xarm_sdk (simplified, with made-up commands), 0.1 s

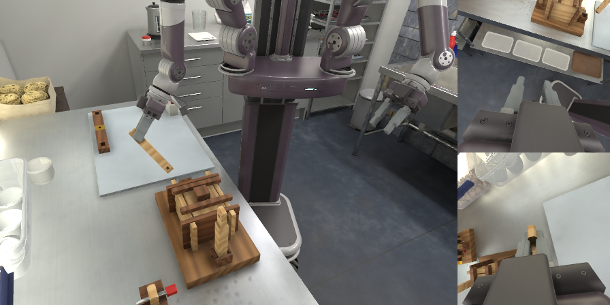R 335 -500 197, 42 -47 -78, -91 -29 -31, 14. L 396 205 273, 31 -59 -75, -89 -46 0, 36. Base. Camera 1088 -285 673, -81 7 -58, 5 100 4
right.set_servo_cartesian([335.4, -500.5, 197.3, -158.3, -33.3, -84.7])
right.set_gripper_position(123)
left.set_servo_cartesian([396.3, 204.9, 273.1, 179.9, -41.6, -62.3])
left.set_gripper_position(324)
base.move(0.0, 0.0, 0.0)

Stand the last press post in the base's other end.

right.set_servo_cartesian([353.0, -472.9, 212.5, -159.8, -41.4, -72.7])
right.set_gripper_position(2)
left.set_servo_cartesian([396.2, 205.0, 273.1, 179.9, -41.7, -62.3])
